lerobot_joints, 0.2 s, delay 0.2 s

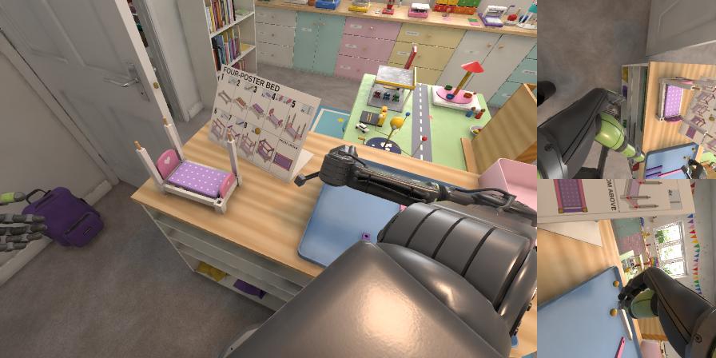R joints -24 61 6 125 0 -94 52, 316 -532 99, -21 -53 -82, 80 -57 17, 0, tips 16 43 124, 24 53 125, 5 50 125, -10 41 61, -22 40 55. L joints -53 135 41 90 148 -53 82, 509 164 285, -17 -90 -40, -38 -32 87, 96, tips 15 12 123, 21 -106 124, 4 -106 125, -13 -107 122, -28 -104 102. Torso joints 454. Base. Head -37 49. Camera 84 -48 619, 52 -39 -76, -61 -80 0
{"right_j1.pos": -24.3, "right_j2.pos": 60.5, "right_j3.pos": 6.2, "right_j4.pos": 125.1, "right_j5.pos": 0.2, "right_j6.pos": -93.8, "right_j7.pos": 52.2, "right_grip.pos": 0, "right_thumb_x.pos": 15.8, "right_thumb_y.pos": 43.4, "right_thumb_z.pos": 123.6, "right_index_x.pos": 23.6, "right_index_y.pos": 52.7, "right_index_z.pos": 125.0, "right_middle_x.pos": 5.2, "right_middle_y.pos": 49.7, "right_middle_z.pos": 125.2, "right_ring_x.pos": -10.1, "right_ring_y.pos": 41.2, "right_ring_z.pos": 60.7, "right_little_x.pos": -21.6, "right_little_y.pos": 40.4, "right_little_z.pos": 54.8, "left_j1.pos": -53.3, "left_j2.pos": 134.9, "left_j3.pos": 40.9, "left_j4.pos": 90.4, "left_j5.pos": 147.7, "left_j6.pos": -53.1, "left_j7.pos": 82.0, "left_grip.pos": 100, "left_thumb_x.pos": 15.0, "left_thumb_y.pos": 12.0, "left_thumb_z.pos": 123.1, "left_index_x.pos": 21.1, "left_index_y.pos": -105.7, "left_index_z.pos": 124.2, "left_middle_x.pos": 4.0, "left_middle_y.pos": -106.2, "left_middle_z.pos": 125.3, "left_ring_x.pos": -12.6, "left_ring_y.pos": -106.9, "left_ring_z.pos": 121.5, "left_little_x.pos": -28.1, "left_little_y.pos": -104.4, "left_little_z.pos": 102.2, "t1.pos": 453.9, "forward.pos": 0.0, "left.pos": 0.0, "turn_left.pos": 0.0, "pan.pos": -37.3, "tilt.pos": 49.5}

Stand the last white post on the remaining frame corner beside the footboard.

{"right_j1.pos": -35.0, "right_j2.pos": 55.5, "right_j3.pos": 30.8, "right_j4.pos": 113.8, "right_j5.pos": 14.1, "right_j6.pos": -85.6, "right_j7.pos": 47.0, "right_grip.pos": 0, "right_thumb_x.pos": 15.8, "right_thumb_y.pos": 45.9, "right_thumb_z.pos": 122.8, "right_index_x.pos": 23.4, "right_index_y.pos": 50.1, "right_index_z.pos": 124.1, "right_middle_x.pos": 5.6, "right_middle_y.pos": 48.6, "right_middle_z.pos": 124.5, "right_ring_x.pos": -10.2, "right_ring_y.pos": 41.2, "right_ring_z.pos": 60.8, "right_little_x.pos": -21.2, "right_little_y.pos": 40.5, "right_little_z.pos": 54.9, "left_j1.pos": -53.4, "left_j2.pos": 135.0, "left_j3.pos": 41.0, "left_j4.pos": 90.3, "left_j5.pos": 147.7, "left_j6.pos": -53.1, "left_j7.pos": 82.0, "left_grip.pos": 100, "left_thumb_x.pos": 15.0, "left_thumb_y.pos": 12.0, "left_thumb_z.pos": 123.1, "left_index_x.pos": 21.1, "left_index_y.pos": -105.6, "left_index_z.pos": 124.2, "left_middle_x.pos": 4.0, "left_middle_y.pos": -106.2, "left_middle_z.pos": 125.3, "left_ring_x.pos": -12.6, "left_ring_y.pos": -106.9, "left_ring_z.pos": 121.5, "left_little_x.pos": -28.2, "left_little_y.pos": -104.4, "left_little_z.pos": 102.2, "t1.pos": 453.9, "forward.pos": -0.1, "left.pos": -0.1, "turn_left.pos": 0.0, "pan.pos": -37.3, "tilt.pos": 49.5}
